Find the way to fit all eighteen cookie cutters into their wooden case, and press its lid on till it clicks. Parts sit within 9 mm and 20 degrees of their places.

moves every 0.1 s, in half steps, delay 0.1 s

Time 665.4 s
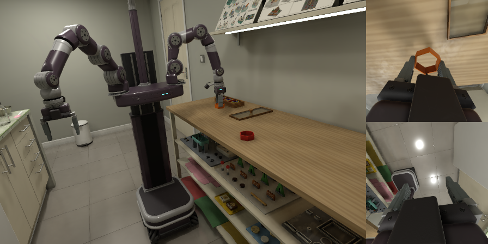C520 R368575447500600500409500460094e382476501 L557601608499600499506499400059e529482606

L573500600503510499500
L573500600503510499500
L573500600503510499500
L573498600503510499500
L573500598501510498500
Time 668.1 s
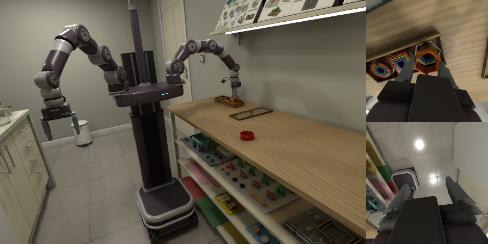C520 R368575447500600500409499460094e382476501 L591604653500600500491500400059e544503629

L500516500
L499520502
L499532502
L497536501500502500500
L497524501
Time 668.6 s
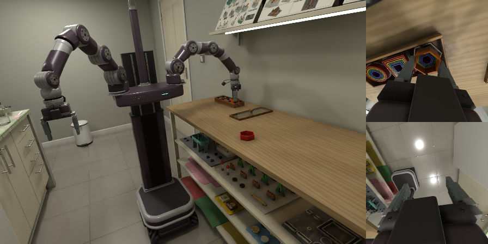C520 R368575447500600500409499460094e382476501 L591611653499600500491500400059e546508630

L499512502500500500514
L498504499500500500503
L498490499
L498468499
L495460482500498500500
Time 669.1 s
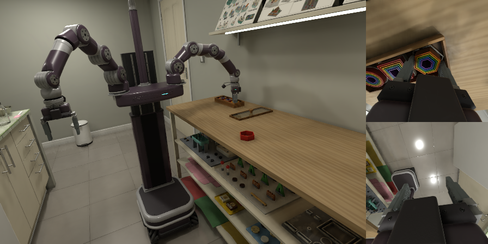C520 R368575447500600500409499460094e382476501 L591611653499600500490500400062e545508630

L492464449500494500500
L488476416500492500530
L485486398500492500500
L483494391498492499500
L484498389497490501500
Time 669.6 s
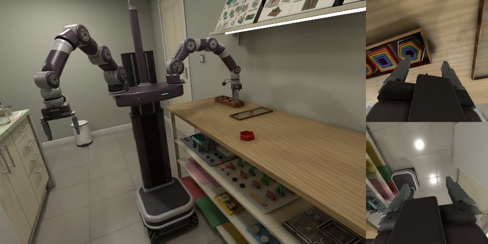C520 R368575447499600500409499460094e382476501 L589605636500600501496501400092e544497618

L484500387497490501500
L484500389499490502500
L484498389500490500500
L482498387497490501500
L484498387497490501500
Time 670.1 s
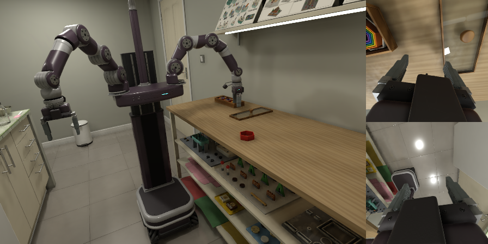C520 R368575447499600500409499460094e382476501 L585605607500600501505501400092e543493601

L484500389497490501500
L482500389498492499500
L484500389498492499500
L486498390498490499500
L486498390497490501500
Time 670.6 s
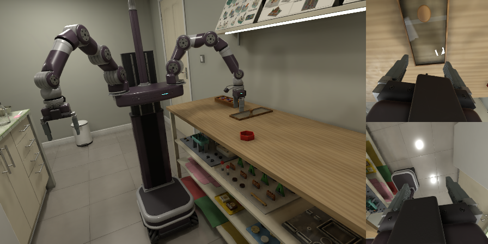C520 R368575447499600500409499460094e382476501 L581606575500600501514501401092e541492584

L484498387497490501500
L484500389498492499500
L484500387498490499500
L484500387498490499500
L484498389497490501500
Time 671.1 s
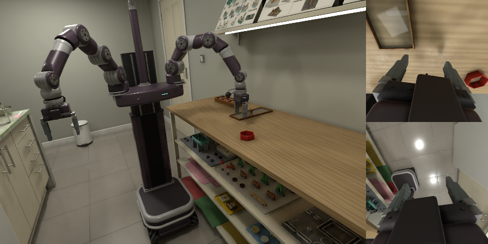C520 R368575447500600500409499460094e382476501 L577606546500600501523501403092e538495567

L486498388497492501500
L486500388498492499500
L484500387498490499500
L484500389498490499500
L484500387498490499500
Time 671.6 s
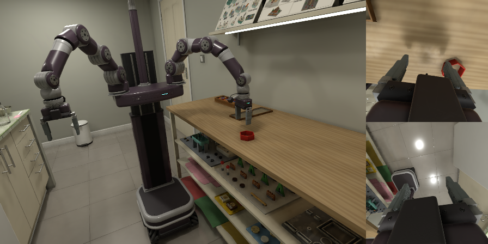C520 R368575447500600500409499460094e382476501 L574606520500600501531501405092e534503551

L487500399498492499500
L489498417497494501500
L493498445
L496500473
L498500493498500499500
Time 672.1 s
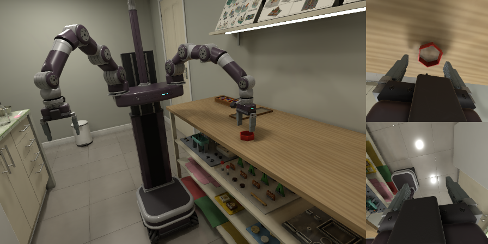C520 R368575447500600500409500460094e382476501 L571606499499600501536501407092e532511542

hold
hold
hold
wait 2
L501498504
hold
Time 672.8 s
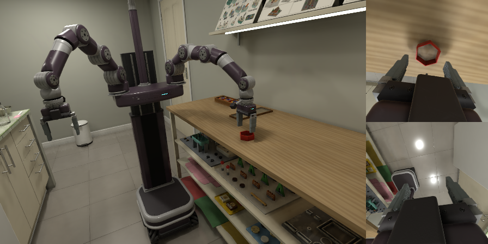C520 R368575447500600500409500460094e382476501 L571606499500600500536500407092e532511542

hold
hold
L501518503
L502538501500500500487
L501546503
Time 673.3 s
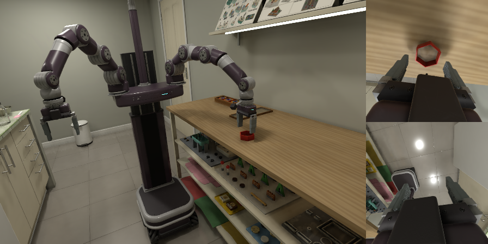C520 R368575447500600500409500460094e382476501 L571610499500600500536500407087e533514542

L501538503
L499522504
hold
hold
L499498502498500499485
